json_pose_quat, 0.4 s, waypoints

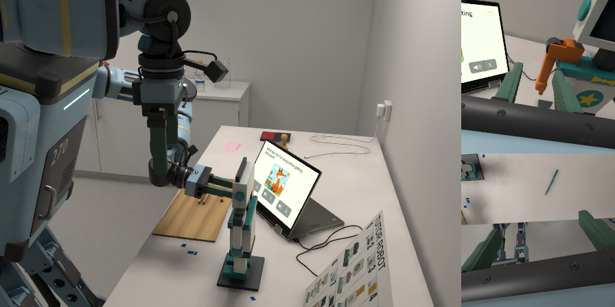R 409 -346 492, 0 0 -100, 0 -100 0, 110. L 511 92 194, 97 -16 -18, -16 -99 -1, 44. Base. Camera 519 -991 757, -1 92 -39, 100 2 1
{"right": {"position": [0.409, -0.346, 0.492], "rotation": [0.000, 1.000, 0.000, 0.000], "gripper": 0.110}, "left": {"position": [0.511, 0.092, 0.194], "rotation": [0.049, 0.766, -0.064, 0.638], "gripper": 0.044}, "base": [0.000, 0.000, 0.000]}

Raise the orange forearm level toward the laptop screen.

{"right": {"position": [0.408, -0.346, 0.491]}, "left": {"position": [0.509, 0.074, 0.168], "rotation": [0.049, 0.767, -0.063, 0.637]}}
